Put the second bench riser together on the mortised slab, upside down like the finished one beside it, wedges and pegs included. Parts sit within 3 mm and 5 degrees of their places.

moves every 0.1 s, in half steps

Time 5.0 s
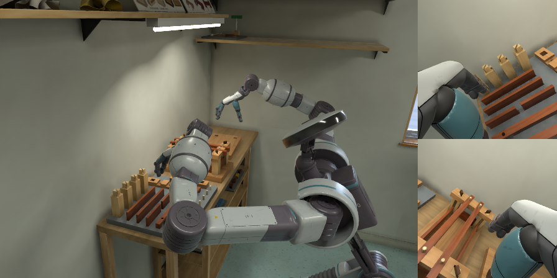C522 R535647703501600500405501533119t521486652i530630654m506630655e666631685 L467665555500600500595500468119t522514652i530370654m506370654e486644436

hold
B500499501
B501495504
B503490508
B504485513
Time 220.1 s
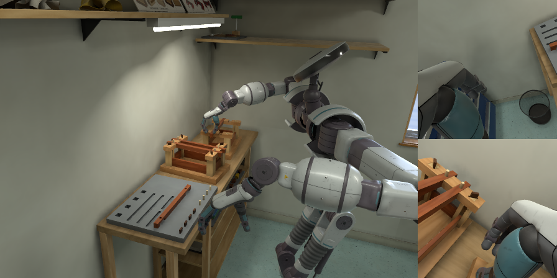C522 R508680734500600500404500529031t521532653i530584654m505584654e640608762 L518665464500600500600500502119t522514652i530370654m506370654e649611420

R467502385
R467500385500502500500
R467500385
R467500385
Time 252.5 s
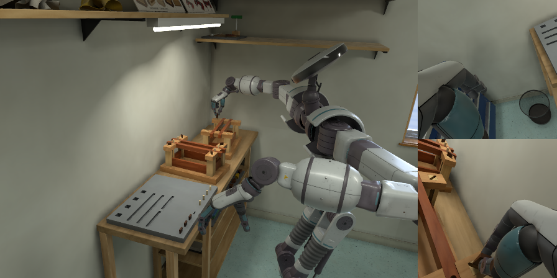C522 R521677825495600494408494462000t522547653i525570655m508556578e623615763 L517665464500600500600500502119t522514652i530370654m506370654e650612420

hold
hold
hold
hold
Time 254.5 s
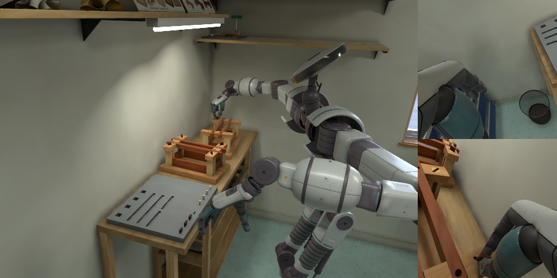C522 R521683826497600494408495461000t522545653i525571655m508556578e621615763 L518665464500600500600500502119t522514652i530370654m506370654e650612420

Rt500497500i500503500
Rt500494500i499506500m500499503
Rt500495500i499505500m500499505
Rm500499510
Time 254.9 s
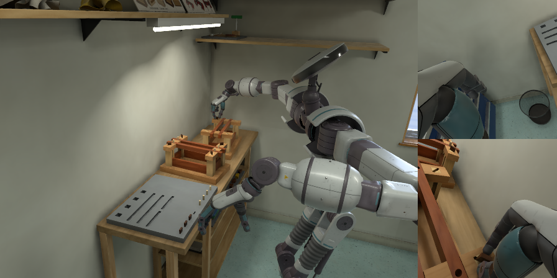C522 R521683825497600494408495461006t522540653i524577655m508554582e621615763 L518665464500600500600500502119t522514652i530370654m506370654e650612420

hold
Rm500500504
R501492497t499499500i499501500m500500503
R498466487m500500503
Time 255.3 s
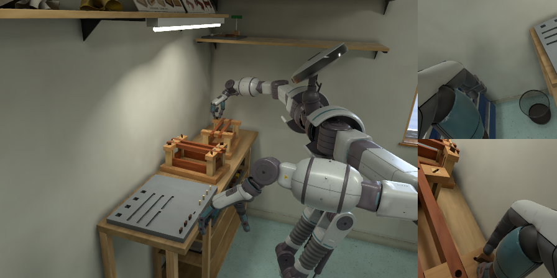C522 R521682825497600494408495461007t522539653i523578655m509554589e621615763 L517665464500600500600500502119t522514652i530370654m506370654e650612420

R493446468500504500500
R484458430500508500500t500499500m500500503
R477482398500510500500e576512497 Le499500498
R473496380500510500500e573516494
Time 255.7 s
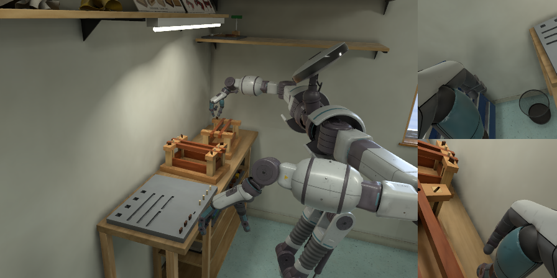C522 R518674810497600495406495466008t521538653i523578655m509554593e633615763 L518665464500600500600500502119t522514652i530370654m506370654e649612420

R469498375500510500500 Le500492500
R471510376499510498500
R470498381498512501500
R473498380498512501500
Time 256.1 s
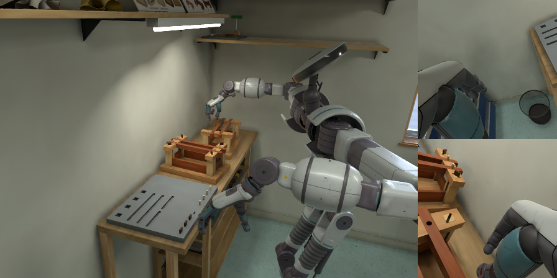C522 R512675785497600496403496474008t521538653i523578655m509554593e643617762 L517665464500600500600500502119t522514652i530370654m506370654e650611420

R474498377498510501500
R472500378498510501500
R471500379498510501500e500498500
R473500380500510500500e494500501
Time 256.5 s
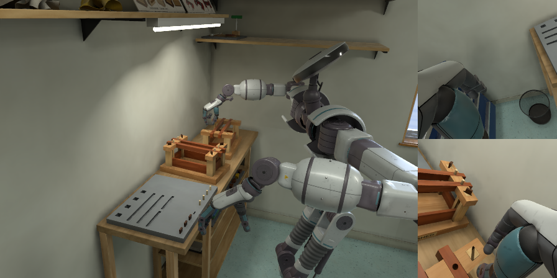C522 R507675759497600497402496482008t521538653i523578655m509554593e646615761 L518665464500600500600500502119t522514652i530370654m506370654e649611420

R473498380500510500500e486496502
R475500379499510498500e478492504
R475498379497510499500e469494506
R477502378499512498500e461496506
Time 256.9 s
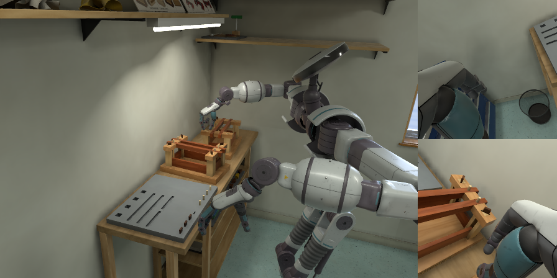C522 R502674735498600497401497489008t521538653i523578655m509554593e641614762 L518665464500600500600500502119t522514652i530370654m506370654e649611420

R475496379500512500500
R476506376499510498500
R474496377498510501500
R477500378500510500500
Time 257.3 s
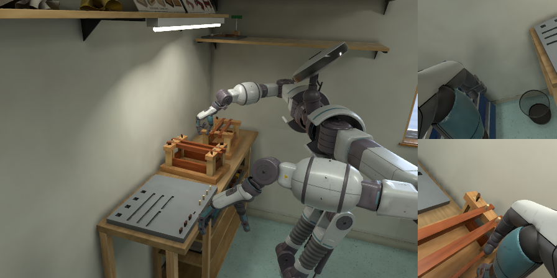C522 R497674713498600498400498496008t521538653i523578655m509554593e629613763 L518665464500600500600500502119t522514652i530370654m506370654e649611420

R479502377500512500500
R479500377500512500500
R483500377499510498500
R485500376499510498500e388492485
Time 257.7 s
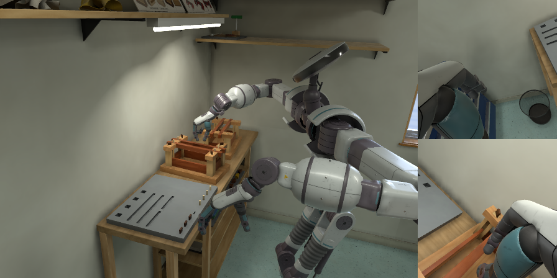C522 R493674685498600498400498505008t521538653i523578655m509554593e609612762 L518665464500600500600500502119t522514652i530370654m506370654e649611420

R487500375500510500500e380488476
R487498375502512499500
R489502375502512499500
R489500375502512499500
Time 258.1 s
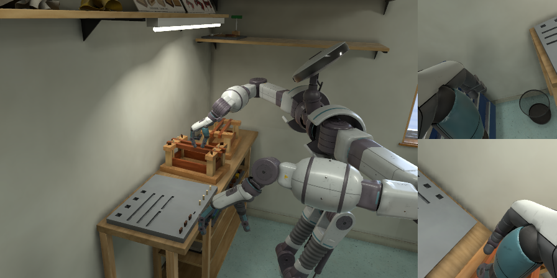C522 R491674659498600499401498514008t521538653i523578655m509554593e583611756 L518665464500600500600500502119t522514652i530370654m506370654e649611420

R489500376500510500500e366492438
R489502376500510500500e364492425
R490506378500510500500e369496417
R492516382501510497500e374504410
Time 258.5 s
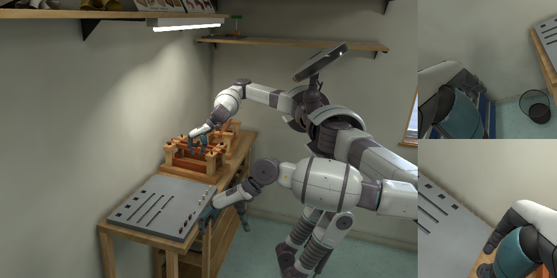C522 R489675637498600499402498521008t521538653i523578655m509554593e555610741 L518665464500600500600500502119t522514652i530370654m506370654e649611420

R491522389502510499500e386508406
R493532397502510499500e399518406
R493538403500508500500e414524408
R495542407500508500500e424526410
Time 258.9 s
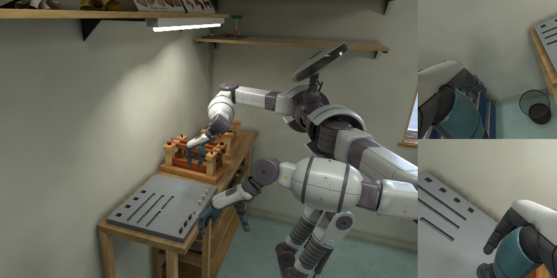C522 R487682613499600500404499528008t521538653i523578655m509554593e534613721 L517665464500600500600500502119t522514652i530370654m506370654e649611420

R495546411500508500500e432530409
R495546411500508500500e438532408
R495548411499506498500e444536407
R497548410500506500500e450538404
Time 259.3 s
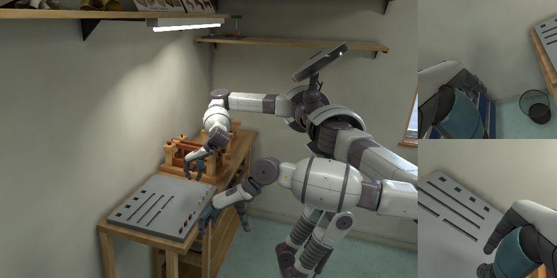C522 R486690597499600500405499533008t521538653i523578655m509554593e521619702 L518665464500600500600500502119t522514652i530370654m506370654e649611420

R495546411500508500500e456536404
R495544411500508500500e462536403
R495546411500508500500e467538403
R497546410500508500500e473540402
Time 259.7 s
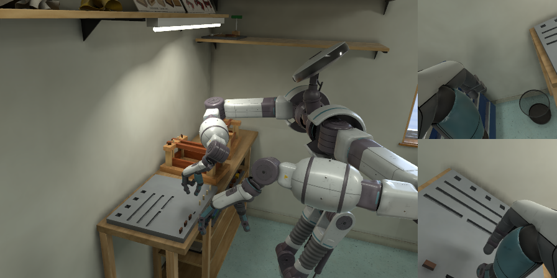C522 R485701577500600501408500539008t521538653i523578655m509554593e513627681 L518665464500600500600500502119t522514652i530370654m506370654e649611420

R495546411498508501500e478540404
R494546410498508501500e483538404
R497544419500506500500e489534412
R498524450
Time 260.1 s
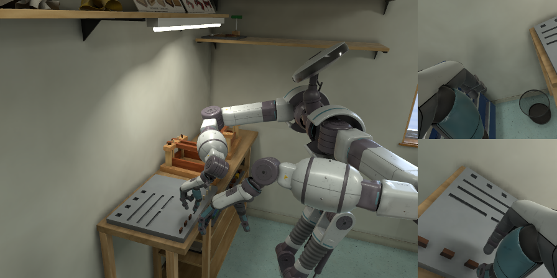C522 R484710559500600501410500543008t521538653i523578655m509554593e509635661 L517665464500600500600500502119t522514652i530370654m506370654e649611420

hold
R501500502498500501500
hold
R498504501
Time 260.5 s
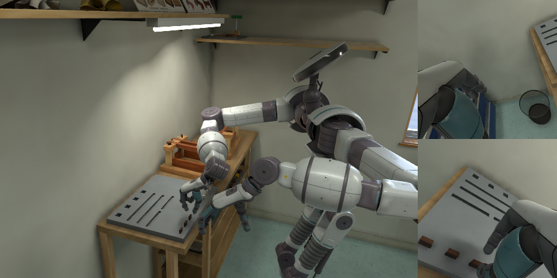C522 R484710559500600500410500543008t521538653i523578655m509554593e509636659 L518665464500600500600500502119t522514652i530370654m506370654e649611420

R499516498
R500530500t500502500i500497500
R501538502t500505500i501494500
R499534503499502503500
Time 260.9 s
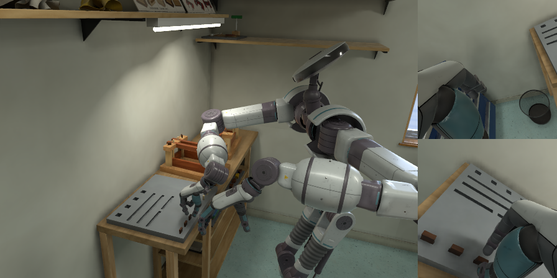C522 R484716559500600500410500543003t521541653i524574655m509554593e510639659 L518665464500600500600500502119t522514652i530370654m506370654e649611420

R501522502t500504500i501494500
R500510500t500504500i501494500
Rt500504500i501494500e499494498
Rt500504500
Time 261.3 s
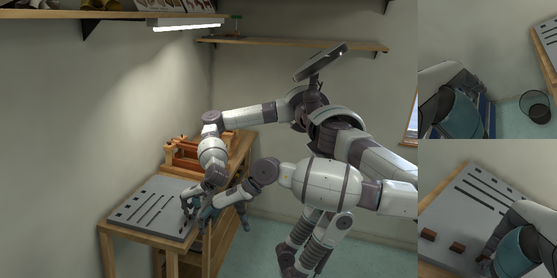C522 R484718559499600500410499544000t521544654i525569656m509554593e510641659 L518665464500600500600500502119t522514652i530370654m506370654e649611420

Rt500502499i500496498
Rt501506498i501493497m500500497
Rt501509497i501490496m500499496
R500500500
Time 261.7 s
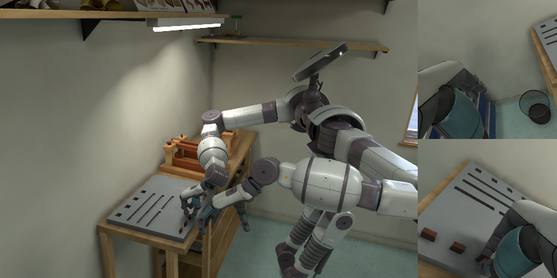C522 R484718559499600500410499544000t521545653i525568655m509553590e510640659 L517665464500600500600500502119t522514652i530370654m506370654e649611420

Rm500500496
R500496500m500500496
R500484500m500500496
R500470500m500500496
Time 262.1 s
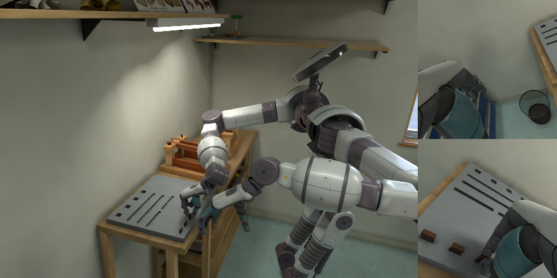C522 R484716559499600500410499544000t521545653i525568655m509553585e510640659 L517665464500600500600500502119t522514652i530370654m506370654e650611420

R500464500
R500466500m500500496
R500480500
Rm500501497
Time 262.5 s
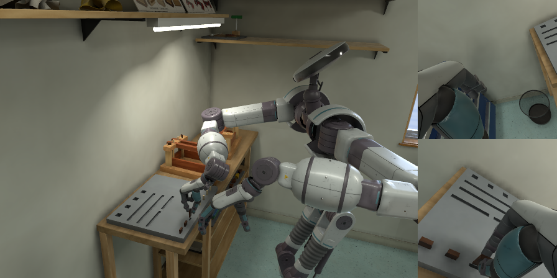C522 R484711559499600500410499544000t521545653i525568655m509554581e509637660 L518665464500600500600500502119t522514652i530370654m506370654e650611420

hold
hold
R499472538500504500500m500501499e499478536
R499444576500508500500e505460571
R498426598500510500500e511454592
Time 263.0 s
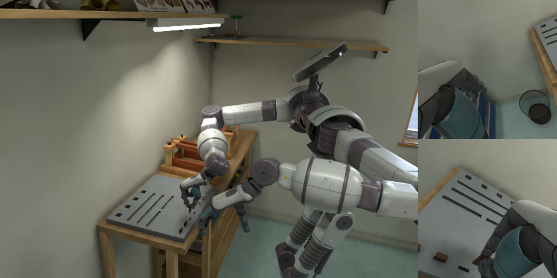C522 R484706565498600500411499546000t521545653i525568655m509555579e510633666 L517665463500600500600500502119t522514652i530370654m506370654e649611420

R499428600500510500500e516450588
R498432598502510499500e514424584
R497428595502510499500e519416582
R498428592502510499500e526426583
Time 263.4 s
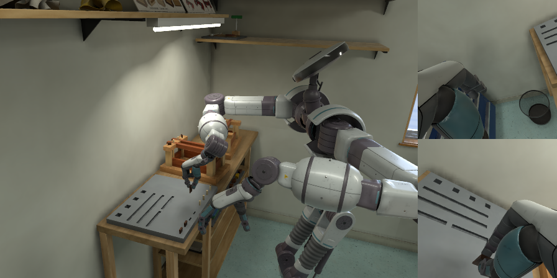C522 R484691585498600500415498552000t521545653i525568655m509555579e513620684 L517665464500600500600500502119t522514652i530370654m506370654e650611420

R499430596502510499500e530418581
R499432600502512499500e537422582
R498436603502512499500e545442585
R498450607502512499500e553464592
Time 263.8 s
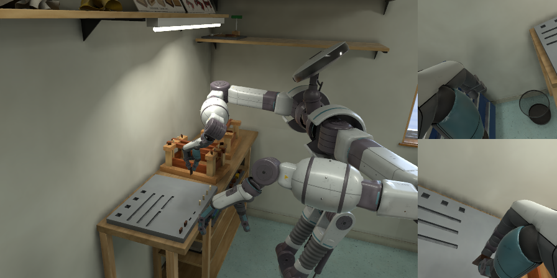C522 R483677605498600500419498559000t521545653i525568655m509555579e521606701 L517665464500600500600500502119t522514652i530370654m506370654e650611420

R498466612502512499500e558480594
R500482615501512497500e564490591
R500488615500512500500e571494588
R501500617500514500500e574500584
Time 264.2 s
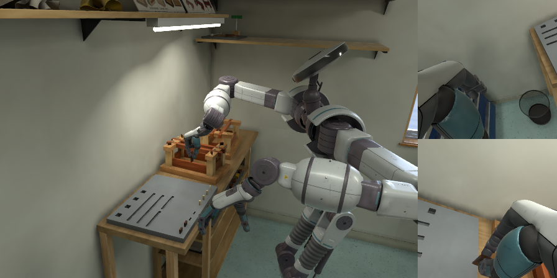C522 R483673629498600500424499565000t521545653i525568655m509555579e534603721 L517665464500600500600500502119t522514652i530370654m506370654e650611420

R502500619502512499500e577502581
R504504618502512499500e578506575
R503500616502512499500e584506573
R505498617500514500500e588504568
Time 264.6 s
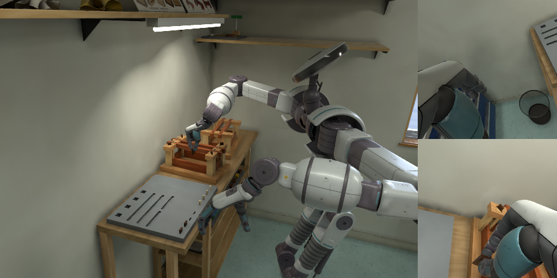C522 R484673653499600500430499572000t521545653i525568655m509555579e551604737 L517665464500600500600500502119t522514652i530370654m506370654e650611420

R510502617502514499500e588506564
R514504617503512501500e590510559
R516500617503512501500e593510555
R521502617500514500500e595510550
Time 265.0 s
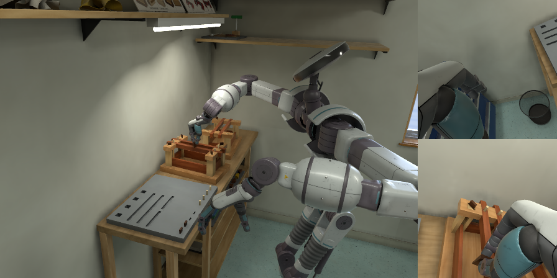C522 R486673677499600501437498578000t521545653i525568655m509555579e569606749 L517665464500600500600500502119t522514652i530370654m506370654e650611420

R520500615500514500500e591512543
R520498615503512501500e592516538
R521500617503512501500
R522500616503512501500
